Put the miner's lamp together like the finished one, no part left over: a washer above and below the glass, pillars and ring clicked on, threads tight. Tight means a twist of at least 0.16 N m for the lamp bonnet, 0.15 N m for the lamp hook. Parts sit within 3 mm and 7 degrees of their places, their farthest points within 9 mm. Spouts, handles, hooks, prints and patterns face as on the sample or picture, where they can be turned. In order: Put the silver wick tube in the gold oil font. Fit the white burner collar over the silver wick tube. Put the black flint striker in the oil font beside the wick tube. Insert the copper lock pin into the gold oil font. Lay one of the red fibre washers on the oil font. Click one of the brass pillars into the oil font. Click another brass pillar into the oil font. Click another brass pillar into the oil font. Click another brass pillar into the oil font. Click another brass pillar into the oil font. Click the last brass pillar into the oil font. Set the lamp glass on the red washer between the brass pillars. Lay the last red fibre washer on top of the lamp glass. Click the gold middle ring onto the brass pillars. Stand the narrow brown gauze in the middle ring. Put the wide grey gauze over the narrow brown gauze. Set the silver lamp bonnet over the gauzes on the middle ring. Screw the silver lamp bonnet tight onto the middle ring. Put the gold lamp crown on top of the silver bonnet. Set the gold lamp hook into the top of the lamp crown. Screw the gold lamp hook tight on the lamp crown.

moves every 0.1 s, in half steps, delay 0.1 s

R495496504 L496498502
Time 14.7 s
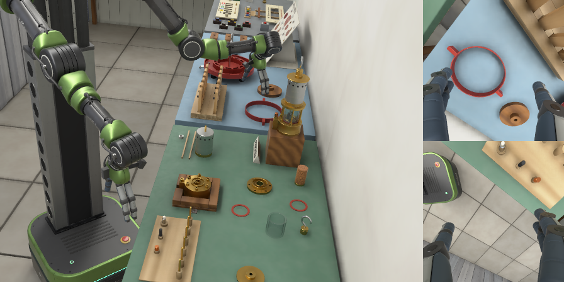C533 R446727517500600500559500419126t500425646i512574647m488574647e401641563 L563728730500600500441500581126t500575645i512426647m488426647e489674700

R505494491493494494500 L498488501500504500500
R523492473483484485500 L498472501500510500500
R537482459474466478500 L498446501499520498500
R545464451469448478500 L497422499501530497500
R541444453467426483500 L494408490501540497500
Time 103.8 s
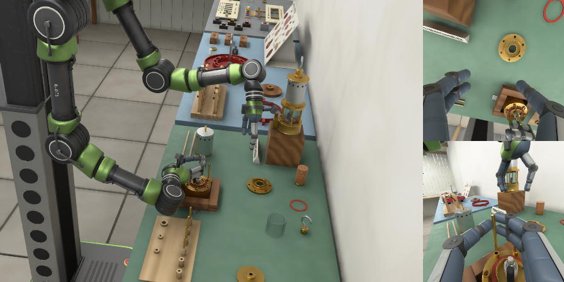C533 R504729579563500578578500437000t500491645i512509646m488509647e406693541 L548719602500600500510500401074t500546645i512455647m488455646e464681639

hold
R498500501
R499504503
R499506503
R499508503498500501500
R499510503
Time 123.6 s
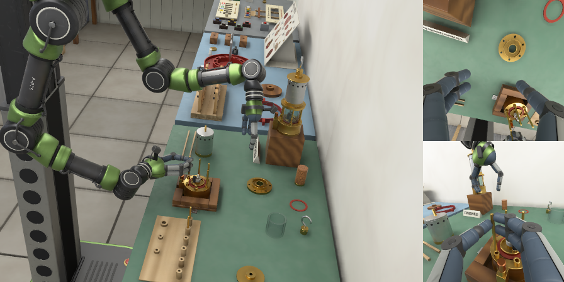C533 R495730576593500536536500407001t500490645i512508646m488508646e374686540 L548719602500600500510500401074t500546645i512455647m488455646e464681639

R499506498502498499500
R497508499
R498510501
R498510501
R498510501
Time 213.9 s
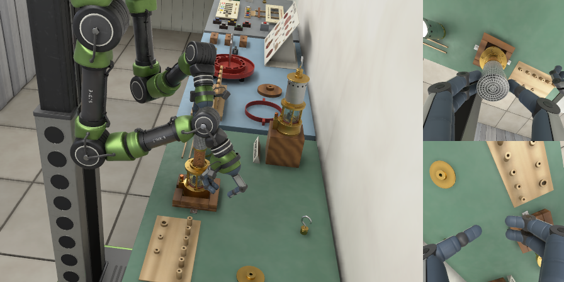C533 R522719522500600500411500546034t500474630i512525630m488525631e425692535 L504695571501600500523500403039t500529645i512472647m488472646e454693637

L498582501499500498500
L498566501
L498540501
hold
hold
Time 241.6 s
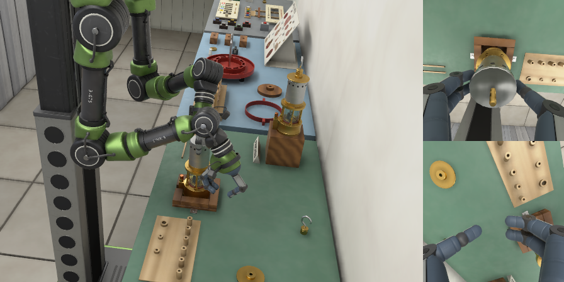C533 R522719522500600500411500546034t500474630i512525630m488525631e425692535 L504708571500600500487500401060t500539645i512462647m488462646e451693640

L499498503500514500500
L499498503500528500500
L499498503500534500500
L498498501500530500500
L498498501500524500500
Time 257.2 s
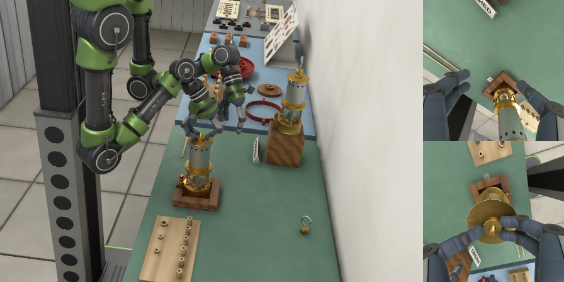C533 R504702572500600502404499529022t500477629i512517630m488515631e431693529 L530707605500600500551500414076t500547645i512454647m488454647e450693643

R498460501t500497500i500506500m500508500
R500462500t500499500
R497474499t500501500
hold
hold
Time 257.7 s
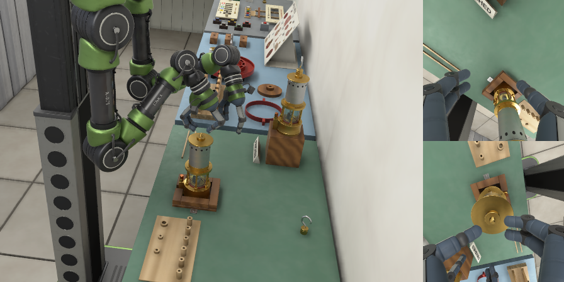C533 R504696572499600502404498529032t500475629i512524630m488524631e435693533 L530707605500600500551500414076t500547645i512454647m488454647e450693643

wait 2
Rt500499501
Rt500493507i500506506m500506506
Rt500478516i500521515m500521515
Rt500462516i500538516m500538516
Rt500462509i500541509m500541508
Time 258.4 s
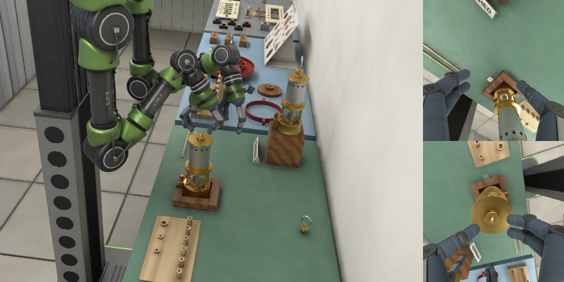C533 R504695572499600502404498529061t500460642i512538642m488538643e435693533 L530707605500600500551500414076t500547645i512454647m488454647e450693643

hold
Rt500486498i500513498m500513498
Ri500504499
Rt500497499m500502500
R498496501t500504500i500496500m500496500 L498498501501500497500
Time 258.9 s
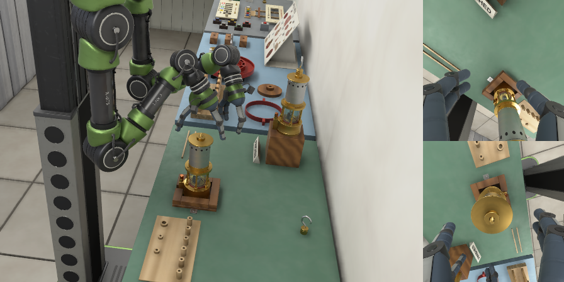C533 R504695572499600502404498529126t500425646i512574647m488573646e435693533 L530707605500600500551500414076t500547645i512454647m488454647e450693643

R502484499500504500500t500512500i500488500m500487500 L494492502505496491500
R507468497499510498500t500512500i500488500 L487484505510494483500
R533462484499520498500t500510499i500489499m500489499 L476478514520488470500
R560468473499528498500t500511500i500489500m500489500 L467472525530484457500
R587484460500534500500t500511500i500488500m500488500 L461464538540480445500
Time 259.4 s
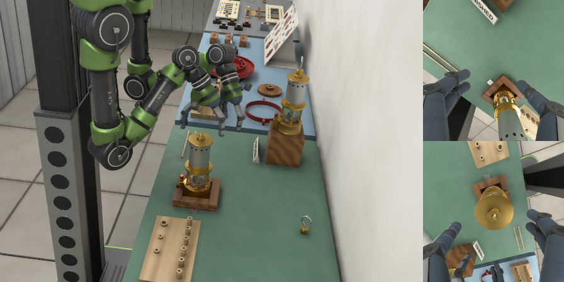C533 R507691570500600502407499536102t500440646i512558647m488558646e442693538 L528704607511599508555500416076t500547645i512454647m488454647e442693647

R603500451500536500500t500512500i500488500m500487500 L462452550546478438500
R613512445500536500500t500511500i500488500m500488500 L469440562551478436500
R619516442497536499500t500511500i500488500m500488500 L481430569552480437500
R622516443497536499500t500511500i500488500m500488500 L487422568553484439500
R622516443497536499500t500512500i500488500m500489500 L487418564552486444500
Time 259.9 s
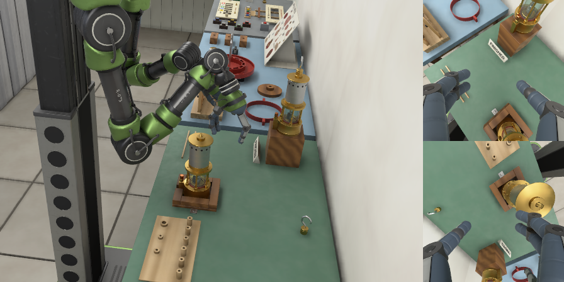C533 R530692559499600502419498559066t500457646i512540647m488540647e458690543 L523692620548576543567500426076t500547645i512454647m488454647e429690663

R620516444499536498500t500506500i500495500m500495500 L470410547554490443500
R620516444499536498500t500505500i500496500m500496500 L447404528556496442500
R620516444499538498500t500503500 L424404503551502446500
R620516444499538498500t500507498i500494499m500494499 L413410484546508453500
R620516444498536496500t500503499i500498499m500498499 L416424474538508461500
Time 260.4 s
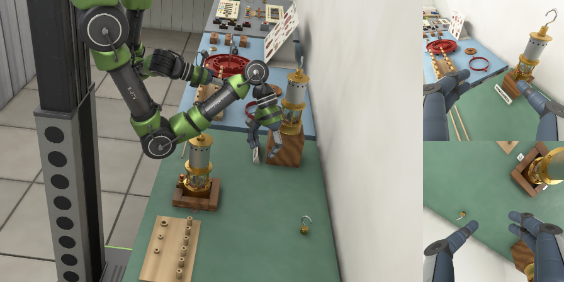C533 R557695547499600502438498579047t500467646i512531647m488531647e477684543 L514672627569530566569500428076t500547645i512454647m488454647e436686679

R622518443497536499500t500499500i500500501m500501500 L427440474532508467500
R619522442497536499500t500498501i500502501m500502501 L444466480524504475500
R616528446499538498500 L462486487517504482500
R603548451499542498500 L480500493509502490500
R587570460499544498500 L490502498504500494500
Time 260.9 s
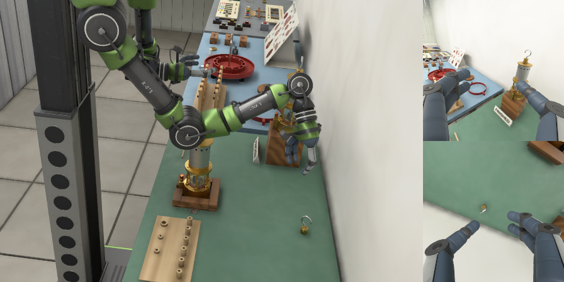C533 R580699537499600501460499591045t500468646i512531647m488531647e493674542 L503662623576503565565500424076t500547645i512454647m488454647e446685682

R557586474499538498500
R528590489498532496500
R506578498499522498500
R498558501499516498500
R496532502
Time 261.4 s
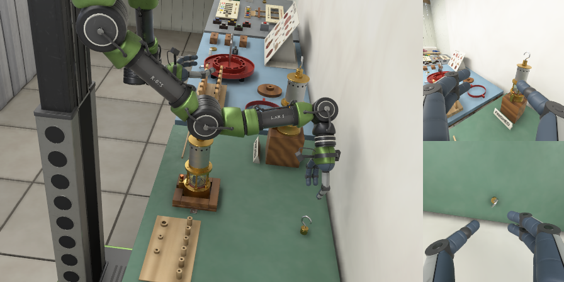C533 R593717531500600500487499599046t500468646i512531647m488531647e504664540 L502662623576500565565499424076t500547645i512454647m488454647e447685683

hold
hold
hold
hold
R497502499 L497502499
R497516499e504514500 L497516499e497518499
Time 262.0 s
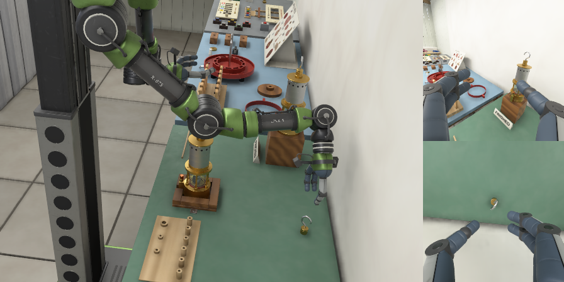C533 R593720531500600500489500599046t500468646i512531647m488531647e504665541 L502662623576500565565499424076t500547645i512454647m488454647e447685683

R497534499e504532500 L497534499e497536499
R497552499e504546500 L497552499e498550501
R500560500e504548500 L497562499e499552503
R500558500e503548501 L498558501e499552503
R498554501e503550501 L496556502e498552501
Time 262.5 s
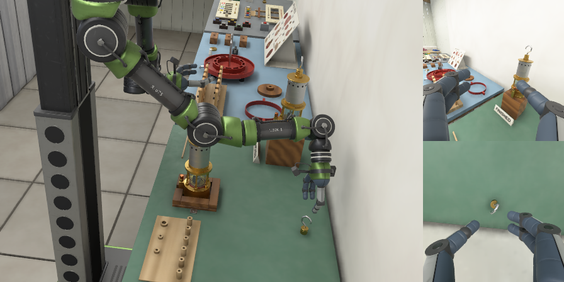C533 R593731531500600500489500599046t500468646i512531647m488531647e504673541 L502673623576500565565500424076t500547645i512454647m488454647e447694683

R496546500e503550501 L496546500e497554499
R496532500e502546499 L496534500e498550494
L497516499
hold
hold
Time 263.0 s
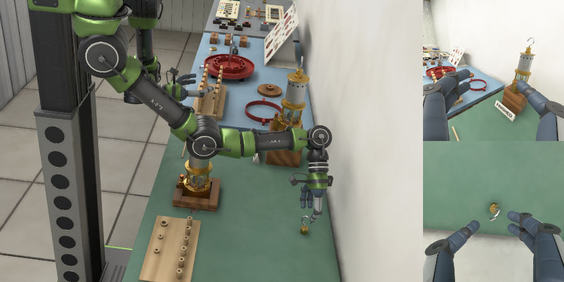C533 R593738531500600500489500599046t500468646i512531647m488531647e504682541 L502679623576500565565500424076t500547645i512454647m488454647e447702683

R497500499
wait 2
R496506502500498500500
R493516503498496501500
R493542503
R494564502
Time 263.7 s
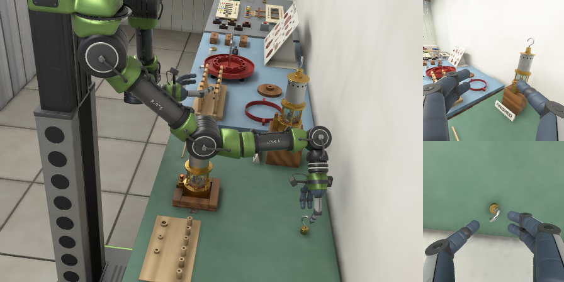C533 R592739531500600500488500599046t500468646i512531647m488531647e504682541 L502679623576500565565499424076t500547645i512454647m488454647e447702683

R496578502
R498578501
R497562499
R497544499
R497524499
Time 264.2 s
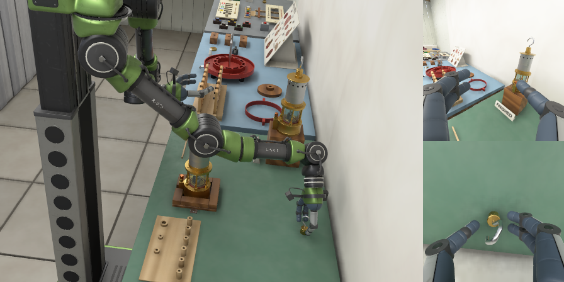C533 R592754532499600499487500599046t500468646i512531647m488531647e506680541 L502679623576500565565500424076t500547645i512454647m488454647e447702683

R497510499
hold
hold
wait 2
Rt500505500i500494500m500495500
hold
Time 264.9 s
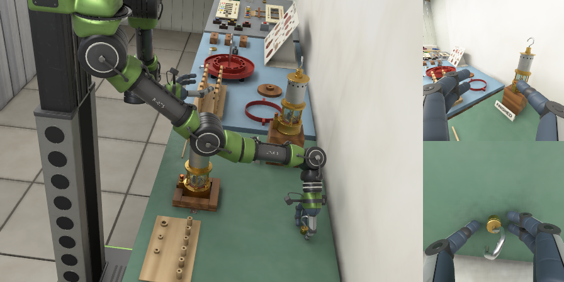C533 R592757532500600499487500599043t500469646i512530647m488530647e506680541 L502679623576500565565499424076t500547645i512454647m488454647e447702683

R500498500t500505500i500494500m500494500
Rt500505500i500494500m500494500
Rt500505500i500494500m500494500
R497498499t500505500i500494500m500494500
Rt500505500i500494500m500494500
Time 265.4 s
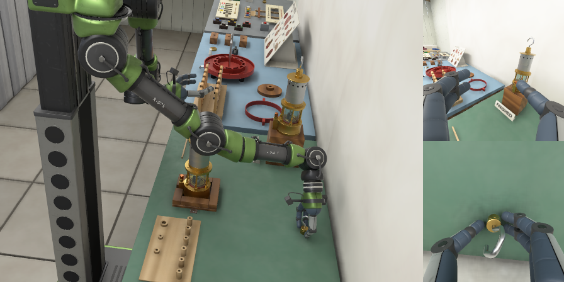C533 R592757532500600499487500599026t500478646i512520647m488521647e507679541 L502679623576500565565499424076t500547645i512454647m488454647e447702683

Rt500505500i500494500m500494500
Rt500505500i500494500m500494500
Rt500503500i500494500m500494500
Rt500502499i500498499m500499499
Rt500509496i500492496m500494497
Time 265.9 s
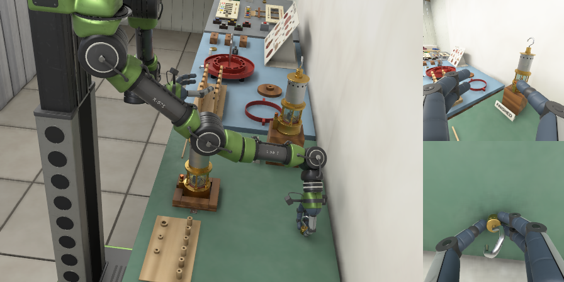C533 R592757532500600499487500599017t500481646i512515648m488515647e507679541 L502679623576500565565499424076t500547645i512454647m488454647e447702683

Rt500518492i500487494m500488495
Rt500522490i500483492m500484493
Ri500483493
Rt500519492i500482493
Ri500482492
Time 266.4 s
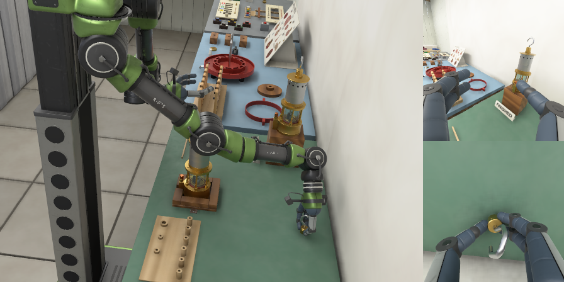C533 R592757532500600499487500599013t500484644i512515647m488513646e507679541 L502679623576500565565499424076t500547645i512454647m488454647e447702683

hold
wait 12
R496496500
hold
hold
hold
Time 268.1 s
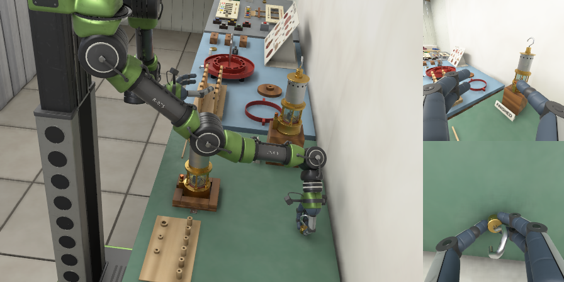C533 R592757532500600499487500599012t500484644i512514647m488513646e506680541 L502679623576500565565499424076t500547645i512454647m488454647e447702683

R497496499
R499490498e502492499 L497492499e497494499
R497478499e502478499 L497478499e497480499
R497462499e502460499 L497462499e497464499
R497446499e500452500 L496448500e497452499
R497434499e497450499 L496436500e498450496
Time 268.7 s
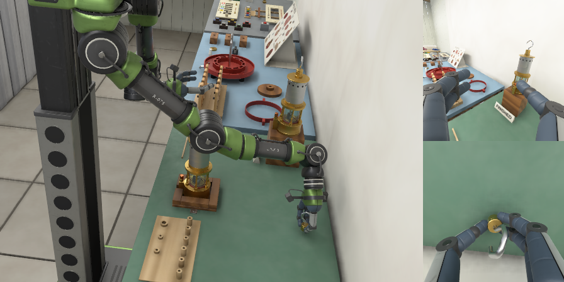C533 R592751532500600500487500599012t500484644i512514647m488513646e506675541 L502674623576500565565500424076t500547645i512454647m488454647e447698683

R497436499e499450498 L496438500e498450496
R497442499e500448500 L497442499e497450497
R497448499e502448499 L497448499e497450499
R497450499e502448499 L497452499e497450499
R498450501e502448499 L497452499e498450501
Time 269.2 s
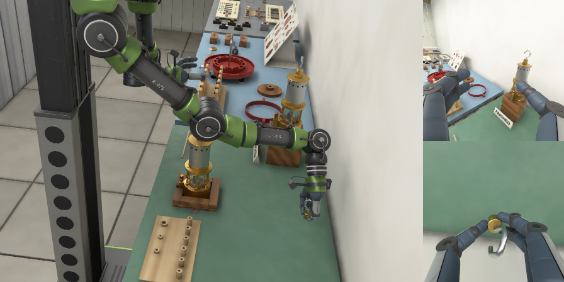C533 R592739532500600500487500599012t500484644i512514647m488513646e506665541 L502662623576500565565500424076t500547645i512454647m488454647e447687682

R496450502e502448499 L497452499e498450501
R496450502e502448499 L497450499e498450501
R497450499e502448499 L497452499e498450501
R497450499e502448499 L497450499e498450501
R497452499e504446498 L497454499e498450501
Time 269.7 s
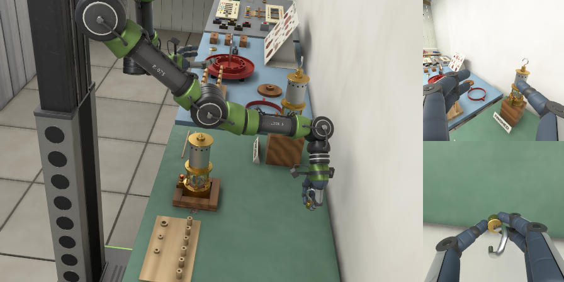C533 R592730532500600500487500599012t500484644i512514647m488513646e506656541 L502652623576500565565499424076t500547645i512454647m488454647e447678682

R497460499e506442500 L497462499e497448503
R497474499t500517493i500481492e506456500 L496476500e498462505
Re504474500
hold
hold
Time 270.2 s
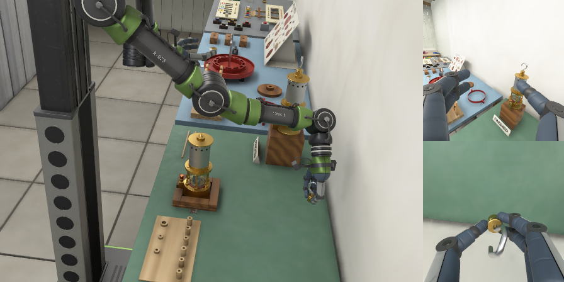C533 R592724532500600499487500599013t500484644i512514647m488513646e506647541 L501646623576500565565500424076t500547645i512454647m488454647e447669683

R491492504502508499500 L509512496511502511500
R478488509502518499500 L521530493523506523500
R461482516500534500500 L530546490531510533500
R448476521500546500500 L535556490533514538500
R433468527500562500500 L536566492533516543500
R427464532502570499500 L536574494531520548500
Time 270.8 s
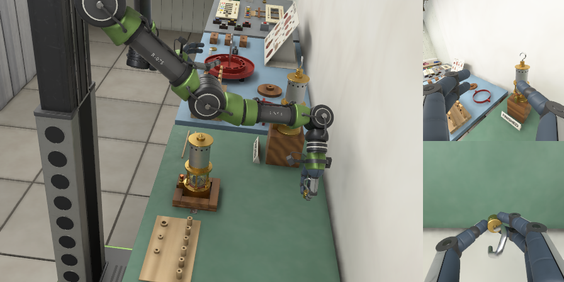C533 R586721534500600500508500600012t500484644i512514647m488513646e501652542 L507655621580503561558526423076t500547645i512454647m488454647e441669684

R448464537505570487500 L534580494530522552500
R478466537510564472500 L532586498527526556500
R507468538516562459500 L528592499524530557500
R521466541522562450500 L522594502518534560500
R524462547531568448500 L513592501511538558500
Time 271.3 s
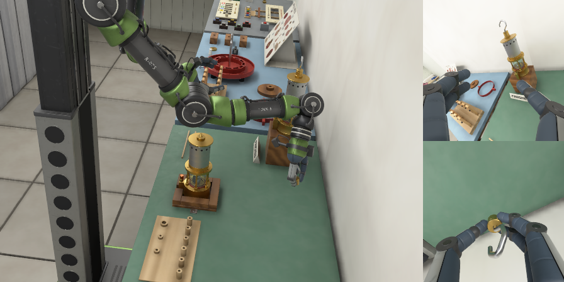C533 R580714543519598503554487583012t500484644i512514647m488513646e492659543 L515674620584524549527560425076t500547645i512454647m488454647e428667684

R519458551540576449500 L508586499503540555500
R507456553548582459500 L500578494496544547500
R494456554554586469500 L495570489489546541500
R478456557558588483500 L491560482481548534500
R466458559560588495500 L488554477478548526500
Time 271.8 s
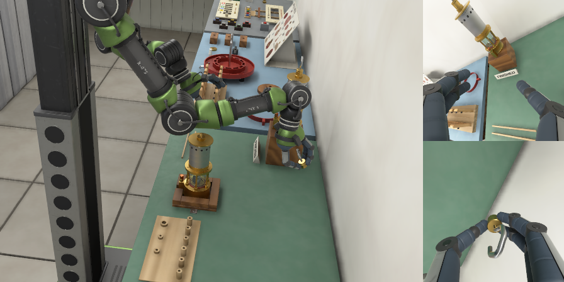C533 R584706553551585510577450539012t500484644i512514647m488513646e485664542 L517691620581552526484563424076t500547645i512454647m488454647e413665677

R452460561564586502500 L485550469473550518500
R439462562565584510500 L483550464470552510500
R417460562564582523500 L475550456465554504500
R396456562561578538500 L470552448461554501500
R380456554556570546500 L460554441455554497500
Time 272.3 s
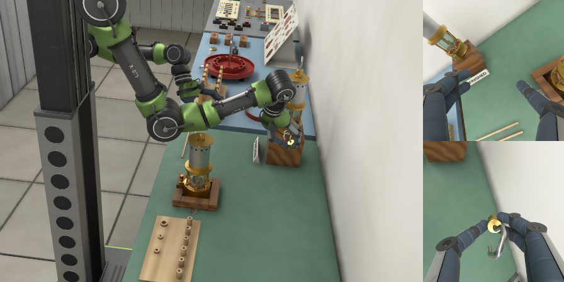C533 R574697567557582512578451462012t500484644i512514647m488513646e474669540 L514703613575564486448544427076t500547645i512454647m488454647e399663660

R370458547548562547500 L454554437450554495500
R366462536537556548500 L445552436448552494500
R362462527528550547500 L440546438445550492500
R360464517518548544500i500481491 L434540445445544492500
R356468508511544543500 L432534450442538491500
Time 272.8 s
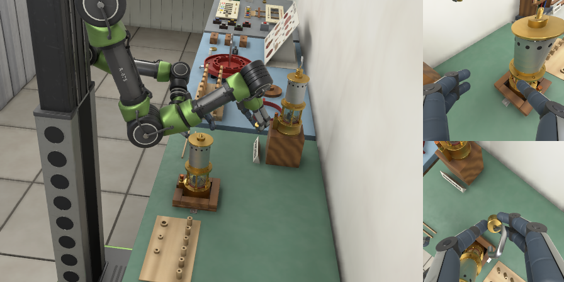C533 R546689577534592519558495419012t500484644i512514647m488513646e461674539 L503715598562548438423522440076t500547645i512454647m488454647e399664645

R355472499503544540500 L430530457443532493500
R354476493496544536500 L431524464445528492500
R357484483488548533500 L435518473448522494500
R363496478481548532500 L443512478453518496500
R393516477481548527500 L468510474469512498500
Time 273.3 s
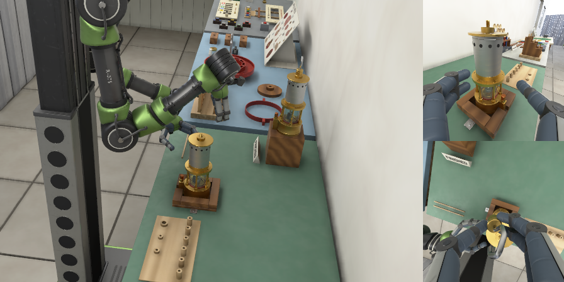C533 R515683577512598512527509404012t500484644i512514646m488513646e443677536 L489721589546512412411505455076t500547645i512454647m488454647e406668642

R429534480484544519500 L493510466
R465542484491534510500 L510508461
R486538493495522504500 L515508463500500500500
R497524497498512501500 L514506471
L510506476
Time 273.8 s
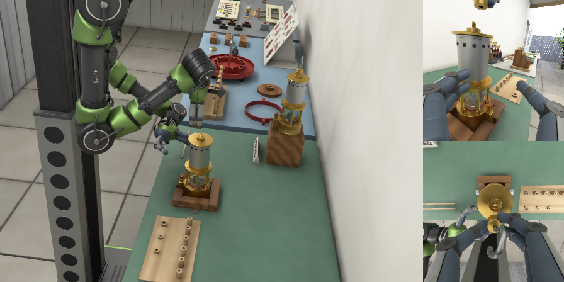C533 R499689572501600501497501400012t500484644i512514646m488513646e428677531 L486722582541499409409500459076t500547645i512454647m488454647e411671649

hold
L501500493
hold
hold
hold
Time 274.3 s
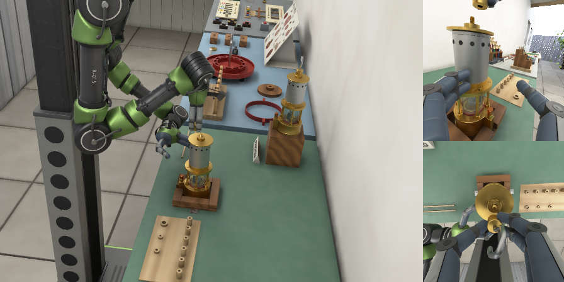C533 R499690572501600500494500400012t500484644i512514646m488513646e426677531 L488723579541500409409500459076t500547645i512454647m488454647e414671652

hold
hold
R500500500
R501500502
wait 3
R516500498497518499500
R531502496496532500500
